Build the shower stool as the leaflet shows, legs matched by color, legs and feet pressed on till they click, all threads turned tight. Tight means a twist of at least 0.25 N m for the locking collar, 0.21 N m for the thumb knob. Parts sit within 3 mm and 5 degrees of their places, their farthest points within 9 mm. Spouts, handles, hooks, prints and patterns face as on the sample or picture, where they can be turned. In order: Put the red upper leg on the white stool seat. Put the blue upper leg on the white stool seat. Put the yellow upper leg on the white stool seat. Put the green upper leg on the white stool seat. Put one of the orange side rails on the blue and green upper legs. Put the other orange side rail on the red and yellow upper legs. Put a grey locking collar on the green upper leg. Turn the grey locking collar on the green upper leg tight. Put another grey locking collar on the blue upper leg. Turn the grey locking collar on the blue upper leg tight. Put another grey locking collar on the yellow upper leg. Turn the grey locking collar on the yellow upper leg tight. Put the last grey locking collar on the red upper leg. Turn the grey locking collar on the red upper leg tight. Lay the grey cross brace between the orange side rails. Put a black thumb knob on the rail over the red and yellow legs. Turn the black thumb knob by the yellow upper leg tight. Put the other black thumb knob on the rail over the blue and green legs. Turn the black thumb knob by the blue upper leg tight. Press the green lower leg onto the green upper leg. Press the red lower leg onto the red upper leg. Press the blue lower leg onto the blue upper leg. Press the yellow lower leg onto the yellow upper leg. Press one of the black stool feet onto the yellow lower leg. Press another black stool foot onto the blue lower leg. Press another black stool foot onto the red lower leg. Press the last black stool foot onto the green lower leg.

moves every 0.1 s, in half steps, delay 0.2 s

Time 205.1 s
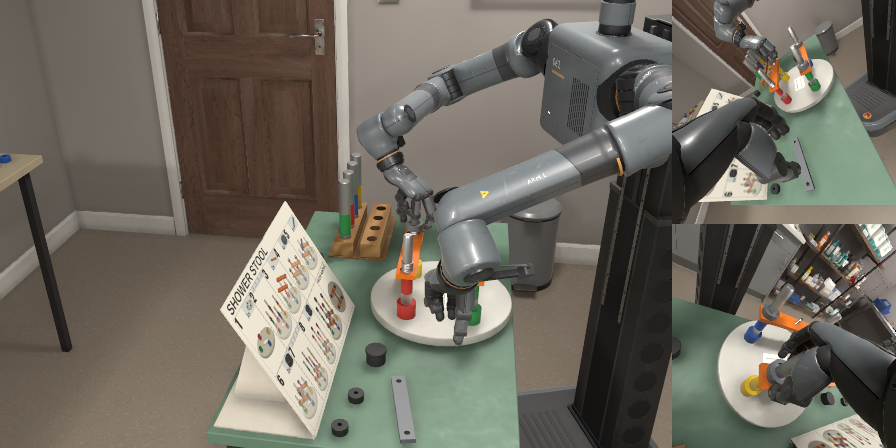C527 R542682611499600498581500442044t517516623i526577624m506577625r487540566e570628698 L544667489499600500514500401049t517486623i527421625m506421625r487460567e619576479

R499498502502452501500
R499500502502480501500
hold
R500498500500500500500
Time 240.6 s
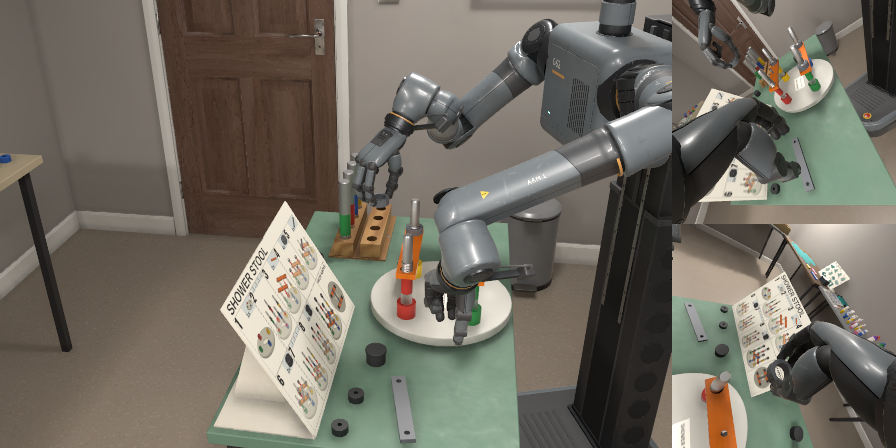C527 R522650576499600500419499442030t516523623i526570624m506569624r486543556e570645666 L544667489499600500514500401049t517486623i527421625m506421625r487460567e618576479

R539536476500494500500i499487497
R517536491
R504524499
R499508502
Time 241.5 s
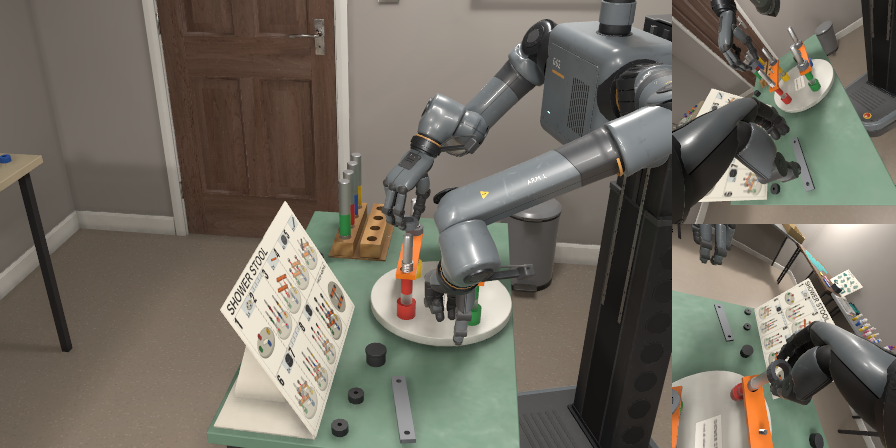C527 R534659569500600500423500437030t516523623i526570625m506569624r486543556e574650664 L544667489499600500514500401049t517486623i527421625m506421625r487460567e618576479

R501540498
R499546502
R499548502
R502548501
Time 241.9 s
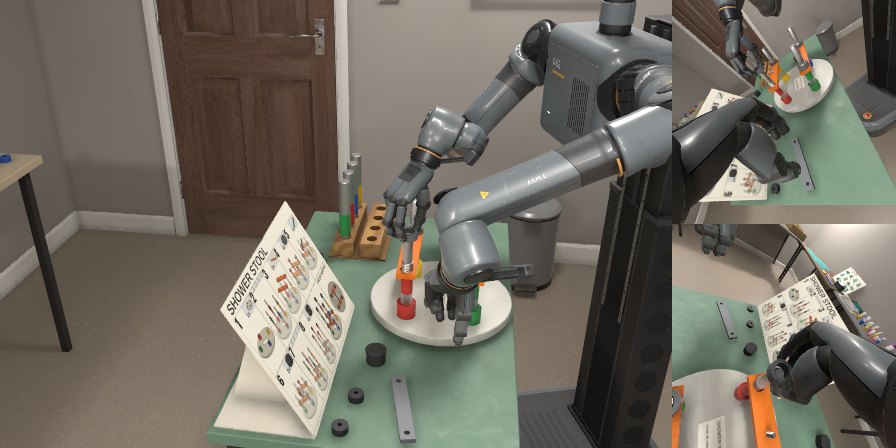C527 R534667568501600500423500437030t516523623i526570625m506569624r486543556e576651665 L544667489499600500514500401049t517486623i527421625m506421625r487460567e618576479

R502546501
R500538500
R500530500
R500524500
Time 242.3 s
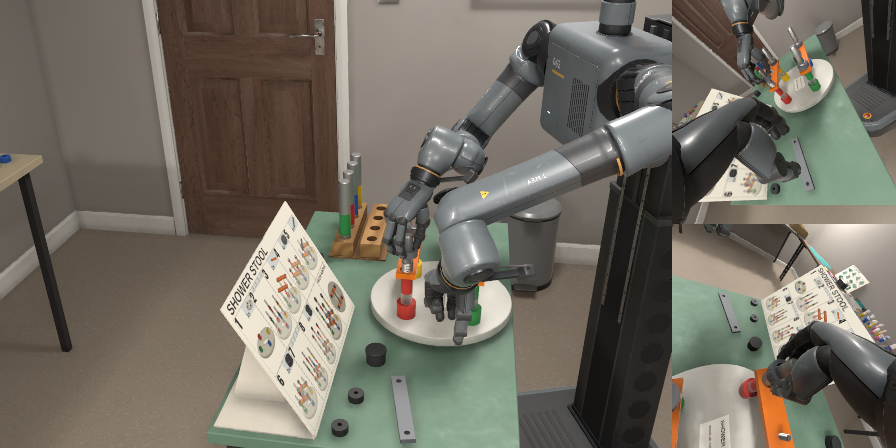C527 R534677568501600500423500437030t516523623i526570625m506569624r486543556e579653667 L544667489499600500514500401049t517486623i527421625m506421625r487460567e618576479

R500520500
hold
R502502501
hold
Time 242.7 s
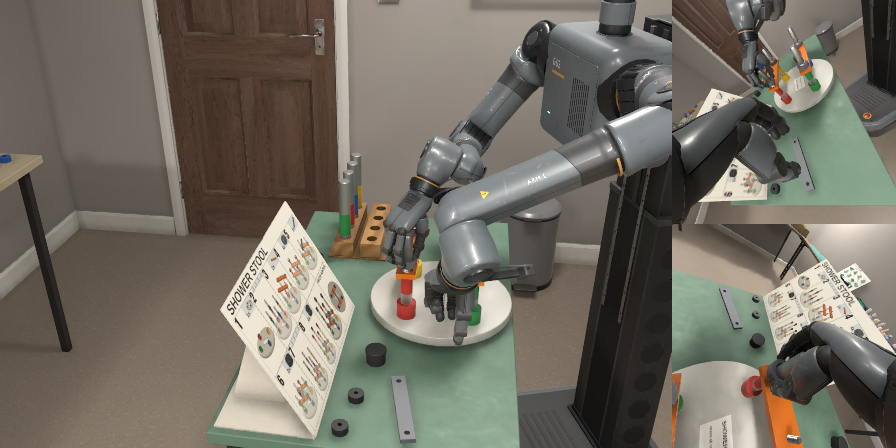C527 R534682568500600500423500437030t516523623i526570625m506569624r486543556e581654667 L544667489499600500514500401049t517486623i527421625m506421625r487460567e618576479

hold
R500502500500514500500
R500502500500542500500
R500502500502564501500
R500502500502570501500
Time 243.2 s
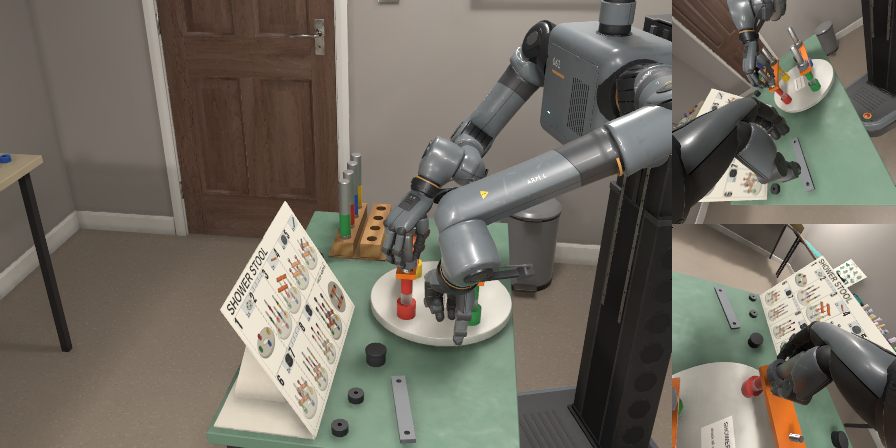C527 R534682568501600499418500443030t516523623i526570625m506569624r486543556e582655667 L544667489499600500514500401049t517486623i527421625m506421625r487460567e618576479

R500502500502554501500
R500502500500528500500
hold
hold
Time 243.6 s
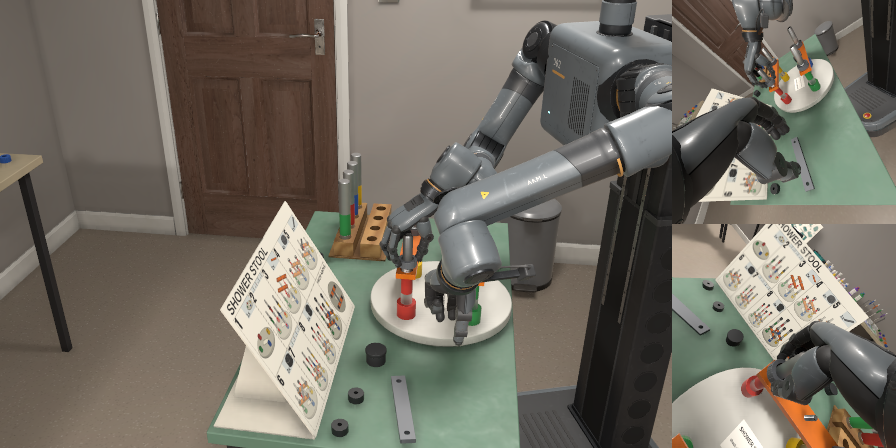C527 R534682568500600500402500482030t516523623i526570625m506569624r486543556e587659656 L544667489499600500514500401049t517486623i527421625m506421625r487460567e618576479

hold
R500500500t502512498i499493499m500495499e493496502
Rt499500500i500499500m500499500e486492504
R500498500t500499500i500501500m500501500e484490505
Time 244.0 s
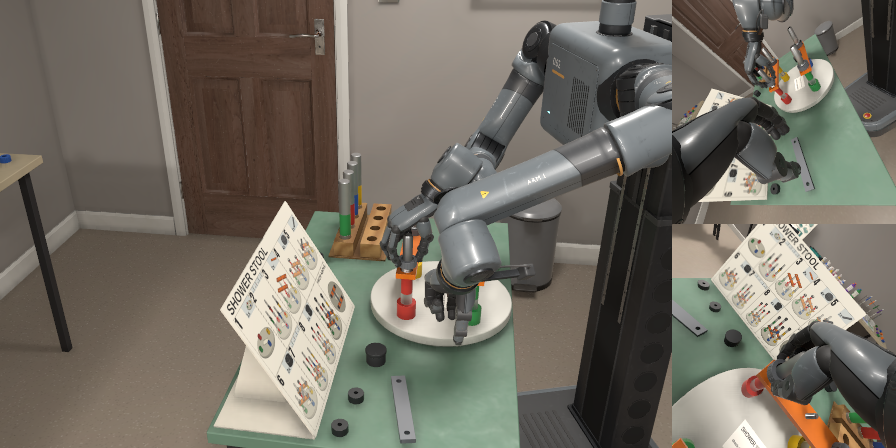C527 R534682568500600500401500484030t516523623i526570625m506569624r486543556e587659655 L544667489499600500514500401049t517486623i527421625m506421625r487460567e618576479

R502496501500494500500t500499500i500502500m500501500e483490509
R502496501500472500500t500499500i500502500m500502500e481490530
R500498500500444500500t500498500i500502500m500502500
R500498500501422498500t501495500i501505500m500506500r500499504
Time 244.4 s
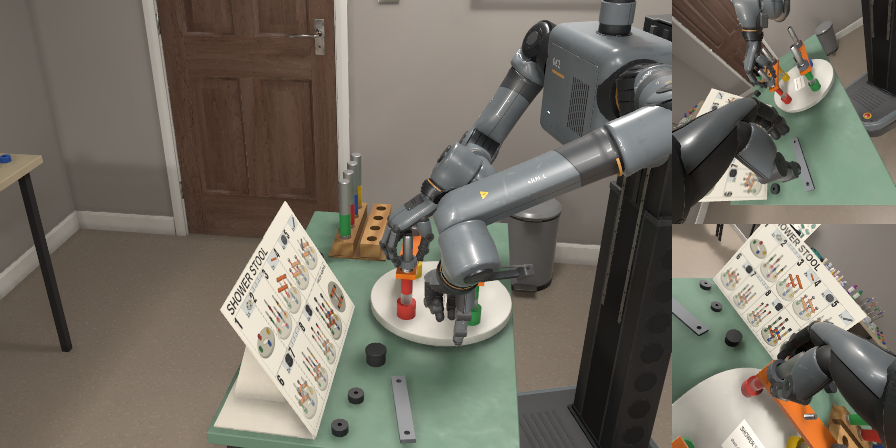C527 R534681568500600500402500479035t515521623i526572625m506571625r486543556e584657657 L544667489499600500514500401049t517486623i527421625m506421625r487460567e618576479

R500498500499408498500m500506499r500498506
R499498502498402499500t501497500i500502500m500503500r500498507
R499498502498402499500r500499505
R499496502498404499500r500500504
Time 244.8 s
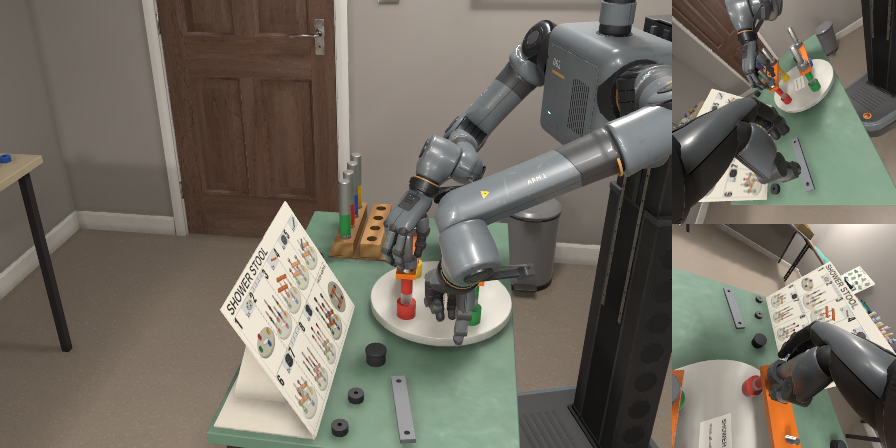C527 R534681568501600501431501427044t516517623i526577625m506578624r487541561e578652669 L544667489499600500514500401049t517486623i527421625m506421625r487460567e618576479

R498496501498404499500
R498498501499402498500
R498498499499402498500r500500501
R498498499499402498500
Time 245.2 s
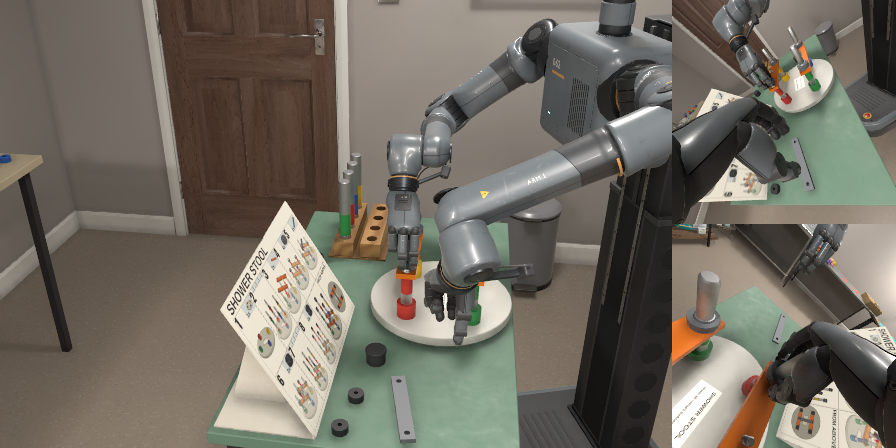C527 R534681569500600501497501400045t517516623i526577625m506577625r487540566e567640676 L544667489499600500514500401049t517486623i527421625m506421625r487460567e618576479

R500498500499402498500
R501496498499402498500
R501498498499402498500
R500500500500402500500
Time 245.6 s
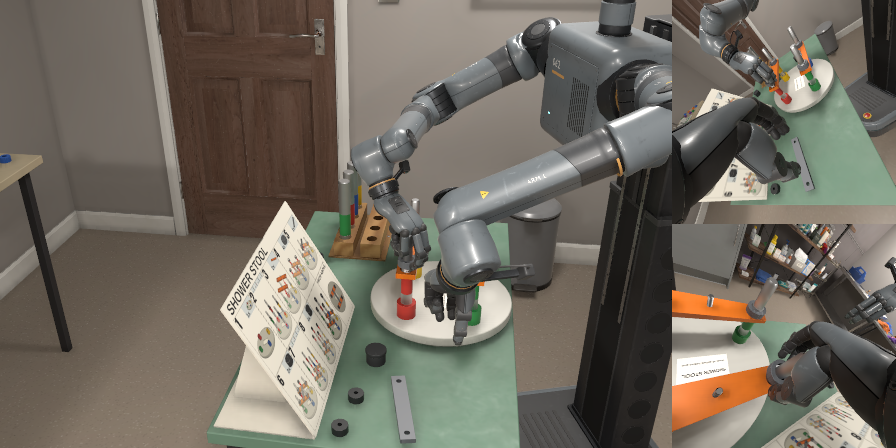C527 R534681569500600500565500424045t517516623i526577625m506577625r487540567e558630666 L544667489499600500514500401049t517486623i527421625m506421625r487460567e619576479

R502500501500402500500
R502498499500402500500e495442400
R502498499502404501500e498430403
R498496501502414501500e506440418
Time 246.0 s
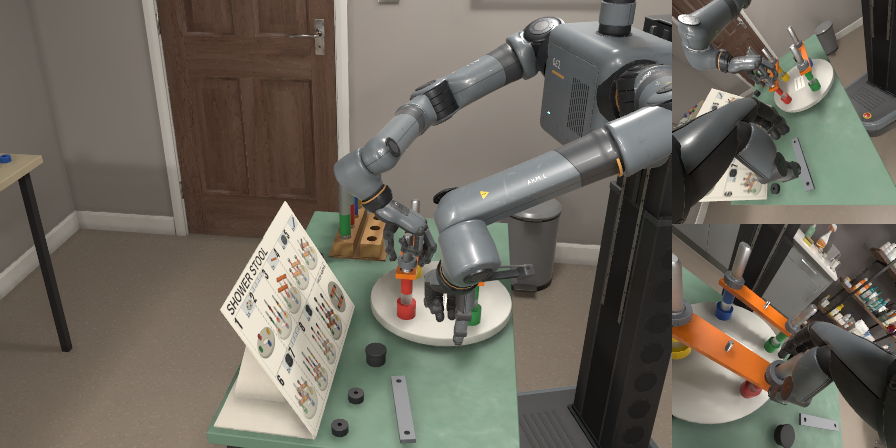C527 R534681569501600499599499487045t517516623i526577625m506577625r487540567e554623645 L544667489499600500514500401049t517486623i527421625m506421625r487460567e619576479

R498498499502430501500
R500498500500460500500
R501500502
hold
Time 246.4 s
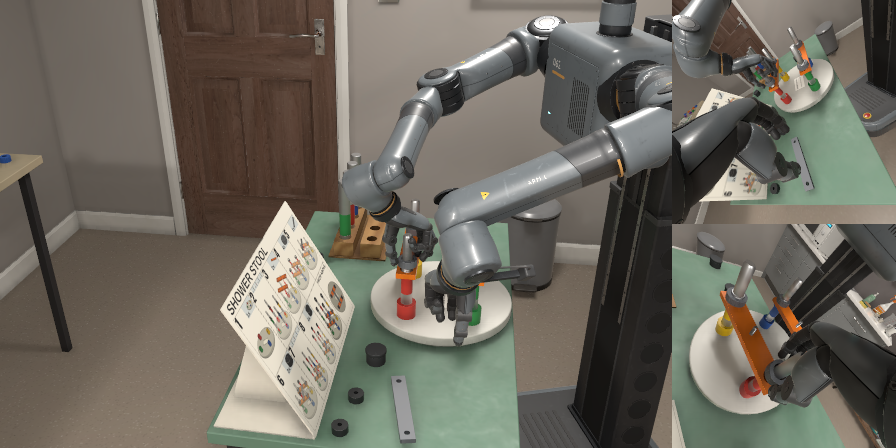C527 R534681568501600500590499544045t517516623i526577625m506577625r487540567e555611628 L544667489499600500514500401049t517486623i527421625m506421625r487460567e619577479

hold
Rt500503500i500496499m500497499
R498504499500504500500t500508500i499494499m500491499
R496506501500510500500t500510500m500495500
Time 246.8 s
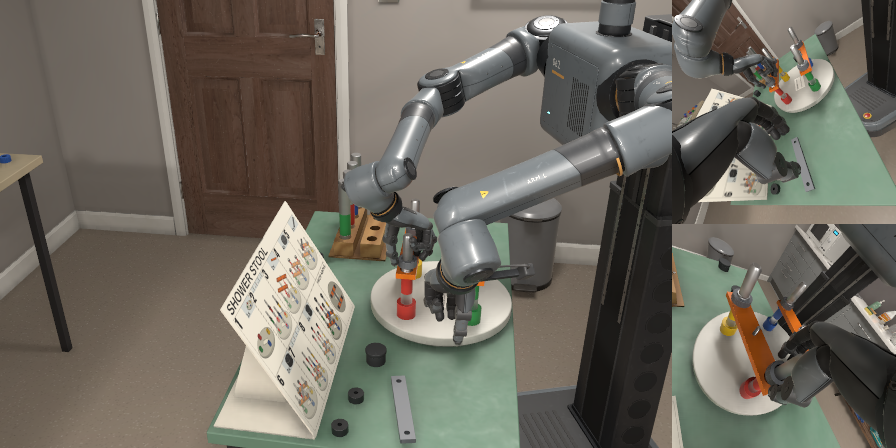C527 R534681569501600500589499546044t517516623i526577625m506577625r487540567e556611627 L544667489499600500514500401049t517486623i527421625m506421625r487460567e618576479

R495504503500518500500t500504500i500496500m500496500
R495504503499524502500t501505499m500497499
R497504503501542502500t503522494i499489498m500488496r500500498
R498502501502562501500t505537485i498481494m500480492r500500497
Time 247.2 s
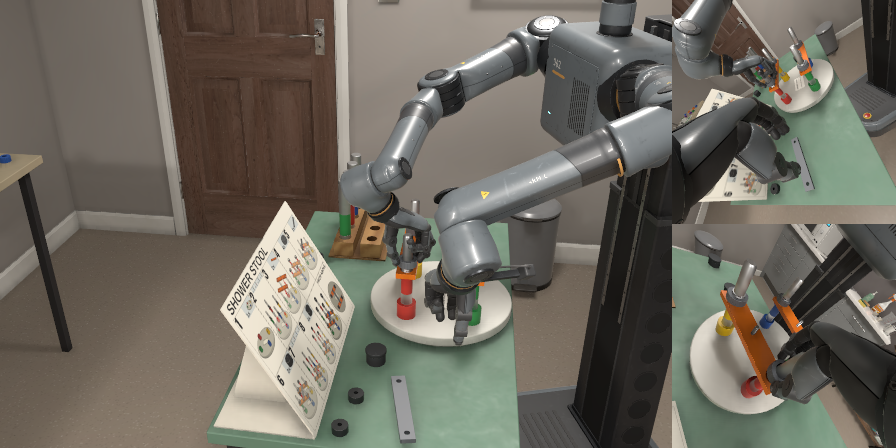C527 R533682569501600500593499537033t516522624i526572624m506572625r487540567e555612628 L544667489499600500514500401049t517486623i527421625m506421625r487460567e618576479

R498502501500580500500t506541482i498479493m500478491r500500497
R499500502500594500500t506541482i498477493m500476491r500500497
R499500502500600500500t505540482r500500497
R499502502500602500500t505538483i498479493m500477491r500500497
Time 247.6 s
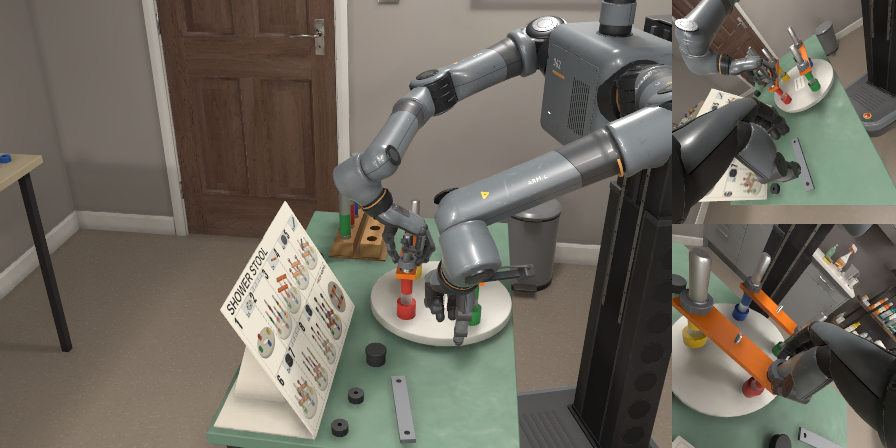C527 R533682569500600501599500488029t517526623i526570624m506572624r487540564e553615639 L544667489499600500514500401049t517486623i527421625m506421625r487460567e618577479

R498502501499600502500t504534486i498481494m500479492r500500497
R498502499499600502500t504530489i499483495m500482494
R498502499500602500500t503528490i499485496r500501497
R496504501500600500500t503526491i499486496m500484494
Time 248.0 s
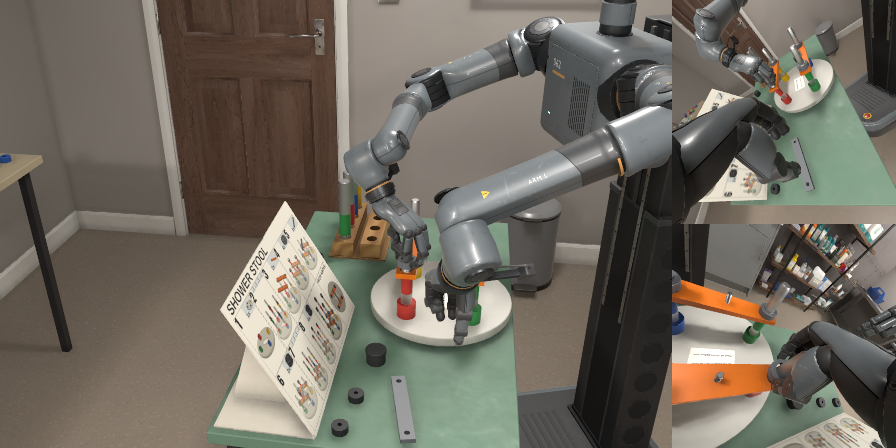C527 R534682569500600501565500424029t517525623i526570624m506571624r487541560e552620662 L544667489499600500514500401049t517486623i527421625m506421625r487460567e618577479

R496504499499600502500t502525492m500484495
R498502499499600502500t501524493i499487497m500485495r500501499
R498502499500600500500
R496502499500602500500r500501499
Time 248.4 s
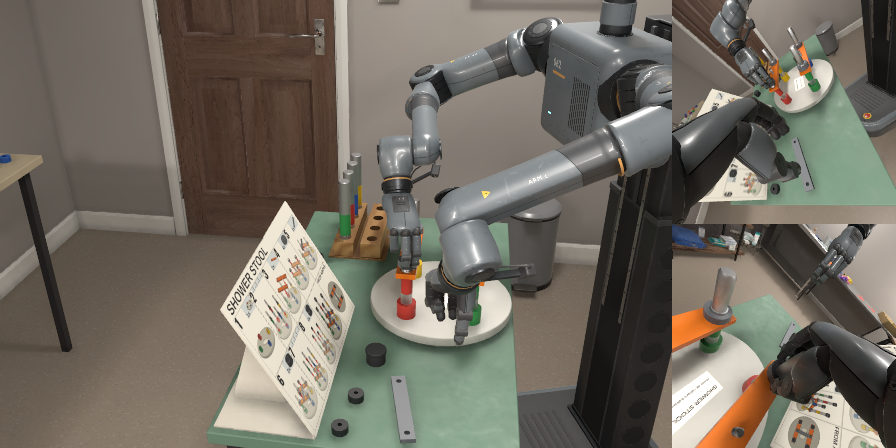C527 R534682569501600501496501400030t518524623i526570624m506571624r487542557e556623677 L544667489499600500514500401049t517486623i527421625m506421625r487460567e619577479

R496504499501602502500
R496504499501600502500
R496504501501602502500t502527491
R496504501501602502500
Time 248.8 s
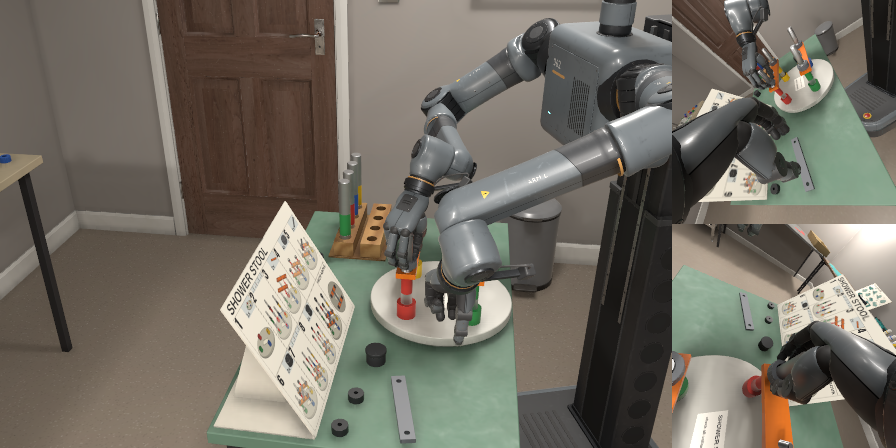C527 R534682568501600500429501429030t517523623i526569624m506570624r486543556e565636677 L544667489499600500514500401049t517486623i527421625m506421625r487460567e618577479

R496504501502602501500
R496502501502598501500t503529491i499488497
R496502501502588501500
R496502501502572501500
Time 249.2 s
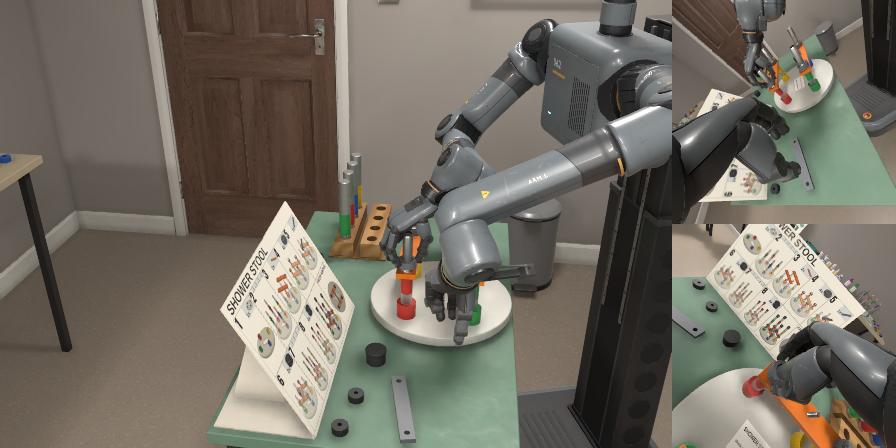C527 R534682568501600499400501497030t516523623i526569624m506570624r486543556e572648661 L544667489499600500514500401049t517486623i527421625m506421625r487460567e618576479

R498502501502542501500
R498502501502516501500t503528491i499489497
hold
Rt504527492i499490497m500487496
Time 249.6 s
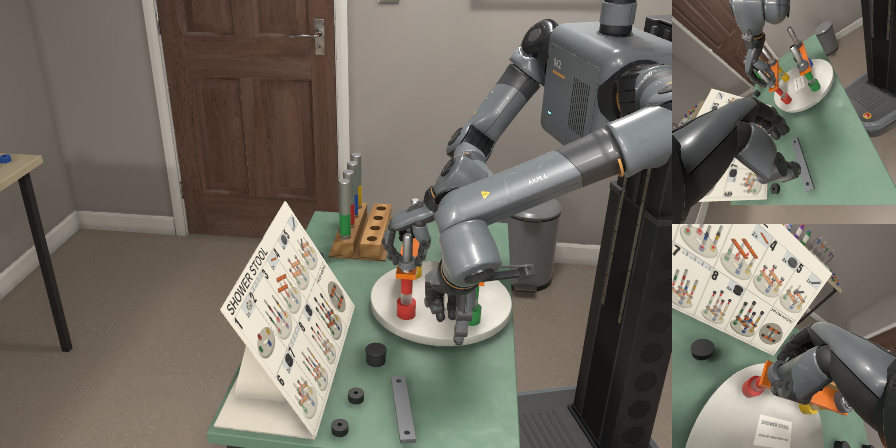C527 R533682568501600500408501538030t516523623i525569624m506570624r486543556e577651646 L544667489499600500514500401049t517486623i527421625m506421625r487460567e618576479

R500500500t503520495i499492498m500490497
R499500502t501507499i500497500m500496499
R498500501t500499500i500501500m500500499
Rt500499500i500501500m500501500
R499500502500496500500t500499500i500502500m500502500
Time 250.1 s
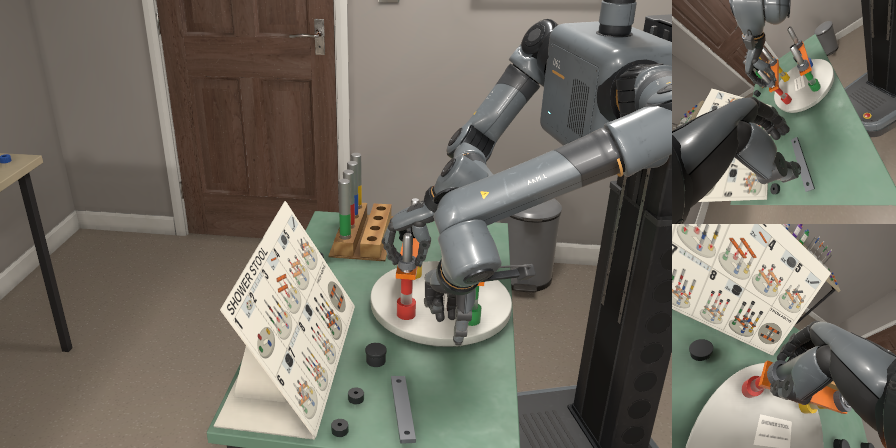C527 R533682568501600500408501539031t516522624i526569625m506570624r486543556e577651645 L544667489499600500514500401049t517486623i527421625m506421625r487460567e618577479

R499498502500470500500t500499500i500503500m500503500
R500500500500440500500t500495499i501506500m500506500r500499502
R501500502498416499500t500495499m500504500r500499505e474484586
R503500503498400499500r500498506
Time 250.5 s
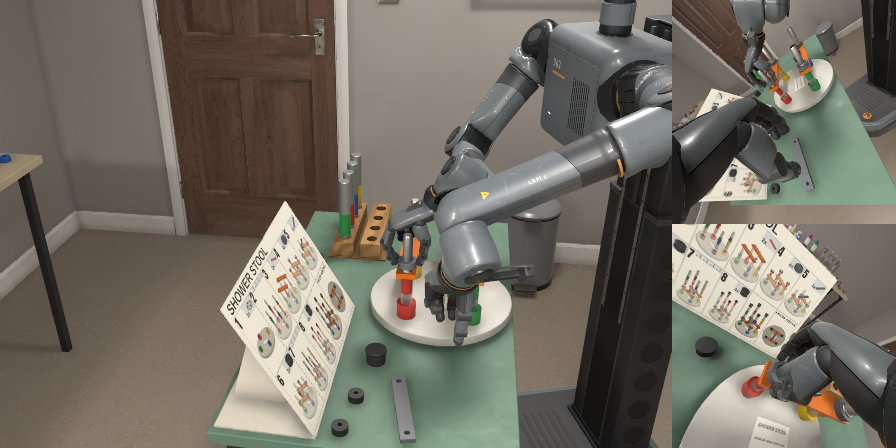C527 R533682568501600500403501524037t516519624i526572624m506573624r486543556e576651648 L544667489499600500514500401049t517486623i527421625m506421625r487460567e618577479

R503498503498396499500t501500500m500501500r500498506
R502498501498394499500i500501500r500499505e471454587
R502496501498394499500r500500504
R502498501498394499500
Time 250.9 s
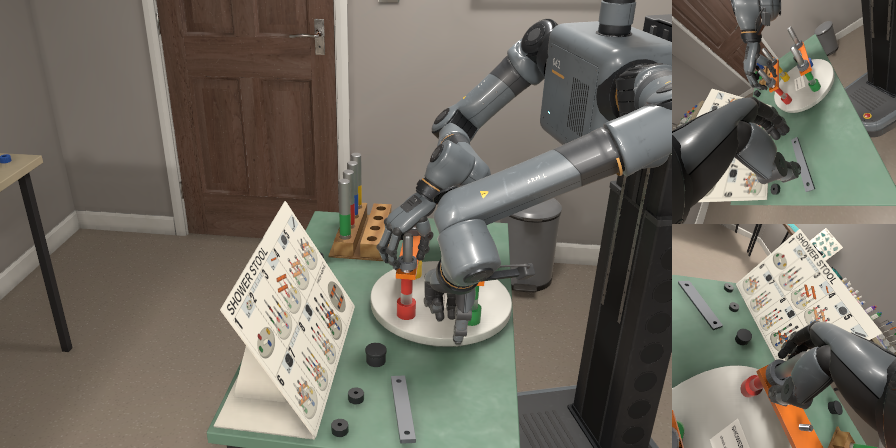C527 R534682568501600501411501454045t516515623i526576624m506577624r487540563e571646667 L544667490499600500514500401049t517486623i527421625m506421625r487460567e618576479

R501498502498394499500
R499496502497394497500
R498496501497398497500
R498498501498404499500
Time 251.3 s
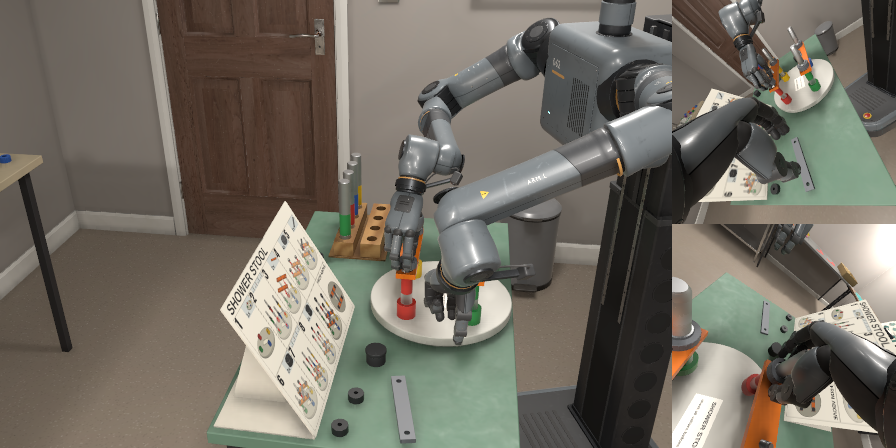C527 R534683569500600502471502404045t517516623i526577624m506577624r487540566e563633679 L544667489499600500514500401049t517486623i527421625m506421625r487460567e618576479

R498498499498402499500
R501494498499398498500
R502496499499396498500
R501496498499394498500
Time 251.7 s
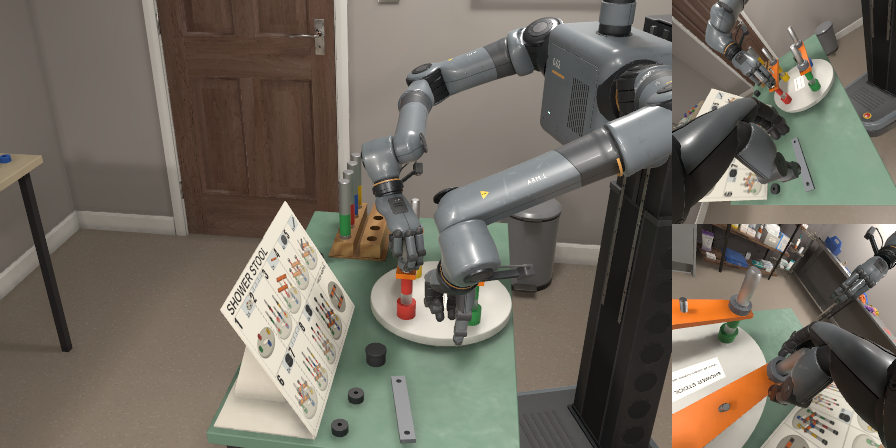C527 R533683570500600501543501410045t517516623i526577624m506577624r487540567e554620673 L544667489499600500514500401049t517486623i527421625m506421625r487460567e618576479

R501498498501392498500
R501498498500392500500
R501498498500394500500
R501498498502396501500e519472389
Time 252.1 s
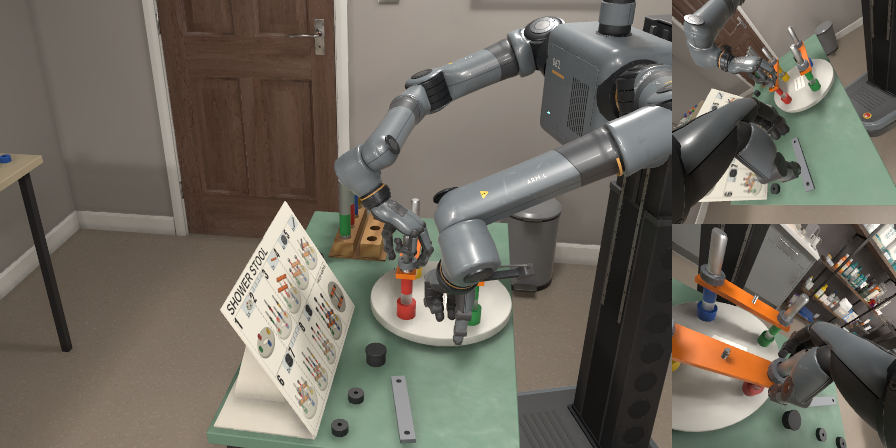C527 R533682570500600500594500467045t517516623i526577624m506577624r487540567e552618652 L544667489499600500514500401049t517486623i527421625m506421625r487460567e619576479

R501498498502406501500e520464406
R498498499502418501500
R498498499502450501500
R500500500500482500500
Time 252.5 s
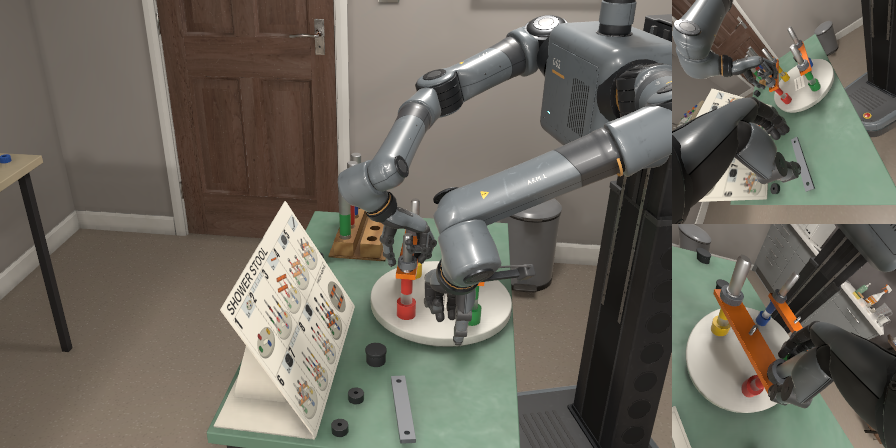C527 R533682569501600500592499539045t517516623i526577624m506577624r487540567e555612629 L544667489499600500514500401049t517486623i527421625m506421625r487460567e618576479

hold
hold
Rt500502500i500499500m500499500
R502500499502504501500t500507500i499493500m500493500
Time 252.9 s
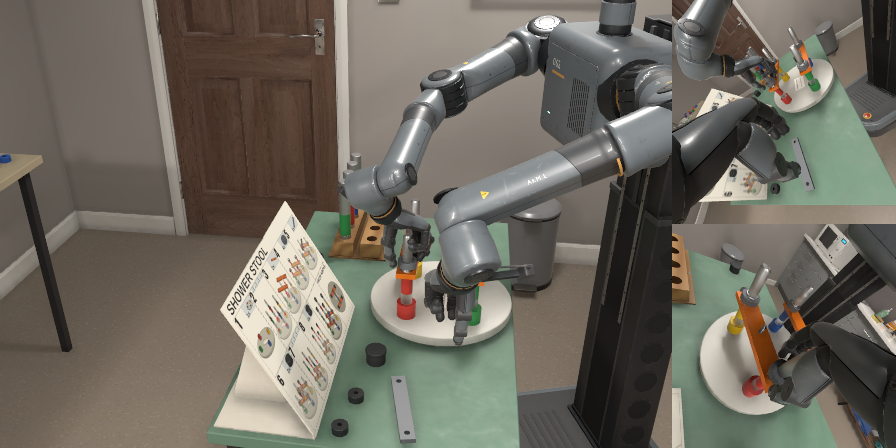C527 R532682569501600500585499552045t517516623i526577624m506577624r487540567e557611625 L544667489499600500514500401049t517486623i527421625m506421625r487460567e618576479

R502502499502508501500t500505500i500495500m500495500
R502504501500514500500t501514498i500494499m500494499r500500499
R499502502500522500500t503527492i499488497m500488496r500500497
R499502502500540500500t505539484i498481495m500481493
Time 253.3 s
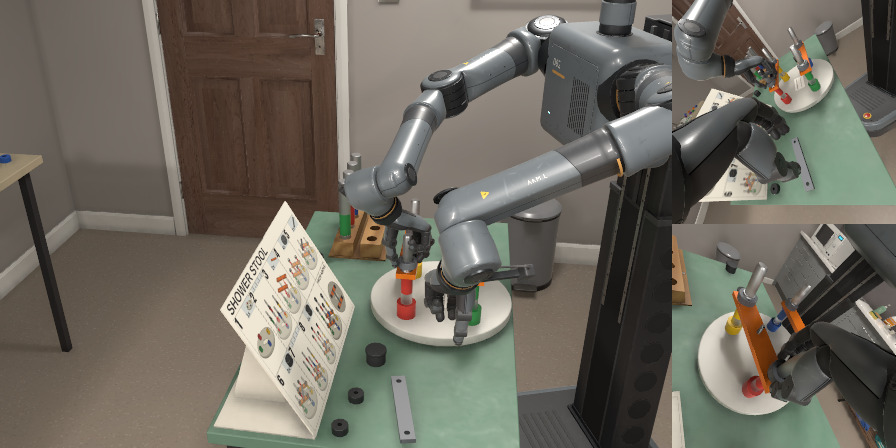C527 R533682569501600501587499549035t517521623i526572624m506573624r487540566e557611625 L544667489499600500514500401049t517486623i527421625m506421625r487460567e618576479

R501502502499558502500i499482495m500481492r500500497
R501502502499578502500t505539483i498478494m500477492r500500497
R502502501500594500500m500477491r500500497
R502502501498600499500t505538484i498479494m500478492r500500497
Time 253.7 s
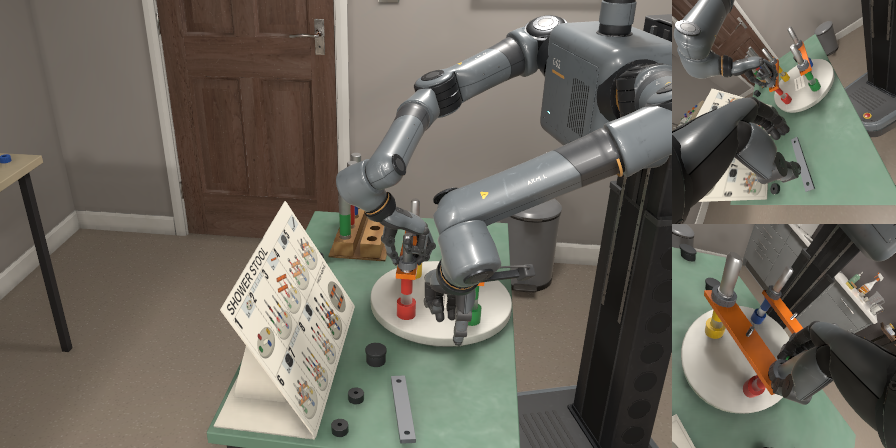C527 R533683569500600501599500515028t517527622i526570624m506572624r487540563e554613631 L544667489499600500514500401049t517486623i527421625m506421625r487460567e618576479

R500502500500602500500t505535486i499482495m500480493r500500497
R500502500500602500500t504532488i499484495m500482494
R500502500500600500500t504529490i499485496m500484495r500501498
R498502499499602502500t503527491i499486496m500485495
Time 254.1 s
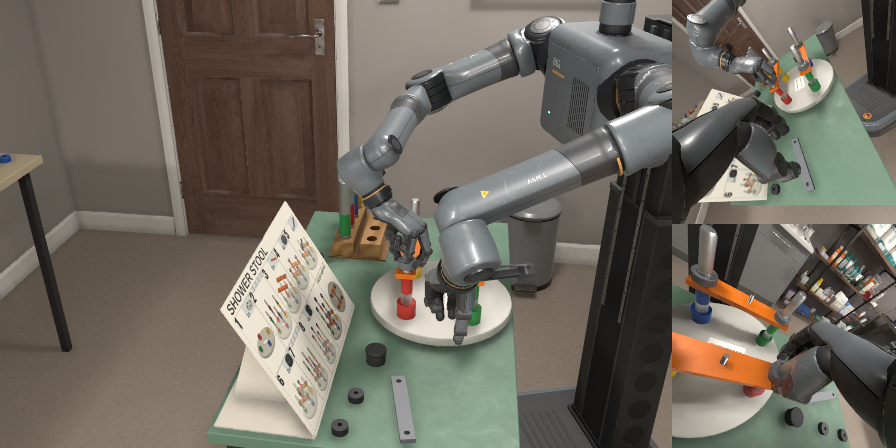C527 R534683570501600501583500444028t517526623i526570624m506572624r487540559e552619653 L544667489499600500514500401049t517486623i527421625m506421625r487460567e618576479

R498504499499602502500t503526491i499487496r500501499
R498504499499602502500t502525492i499488497m500486496r500501499
R496504499499602502500t502524492r500501499
R496506499499600502500r500501499
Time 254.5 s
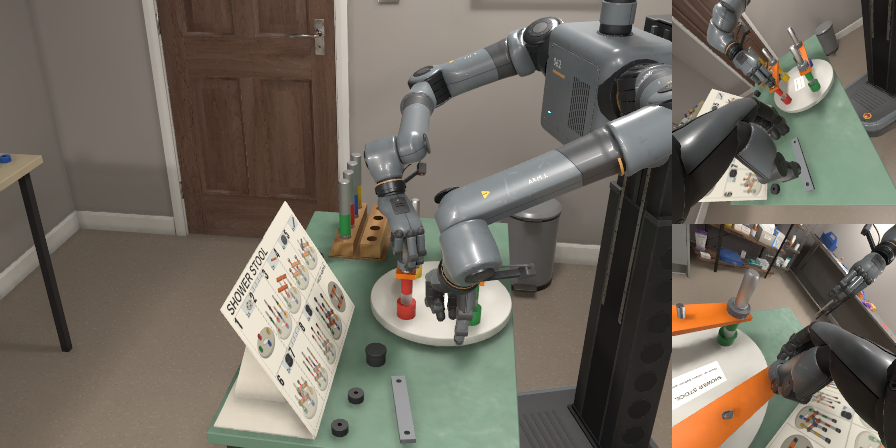C527 R534683569501600501521501402029t517526623i526570624m506572624r487542557e555622673 L544667489499600500514500401049t517486623i527421625m506421625r487460567e618576479

R496506499499600502500
R496504499502602501500t502525492
R496504499502604501500
R494506498503604503500
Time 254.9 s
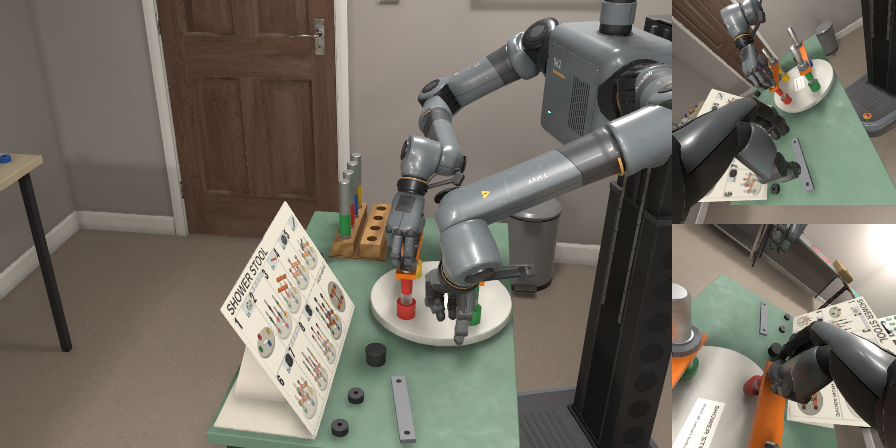C527 R535683569501600500449500414029t517525623i526570624m506572624r486543556e563632679 L544667489499600500514500401049t517486623i527421625m506421625r487460567e618576479

R494506500504602501500
R496504501502602501500
R495506503504602501500
R495504503504592501500
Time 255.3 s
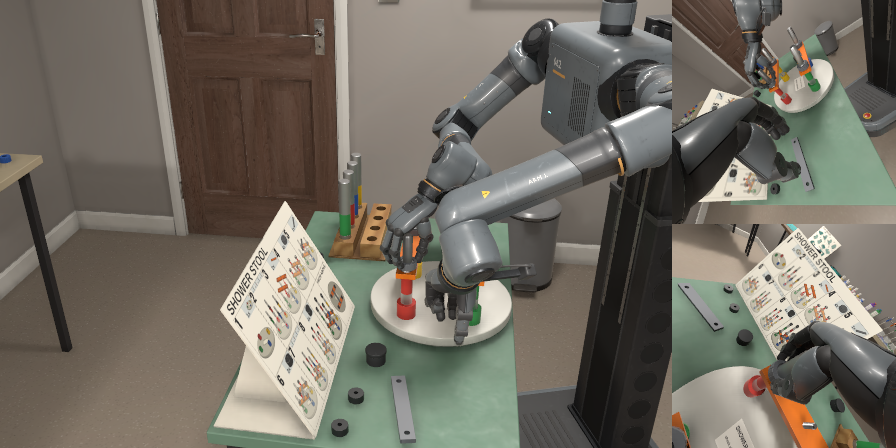C527 R534683568502600499404501473029t517525623i526569624m506571624r486543556e571646667 L544667489499600500514500401049t517486623i527421625m506421625r487460567e618576479

R497504503504578501500
R497504503504550501500
R499504504502520499500
Rt503525493i499490498m500488496
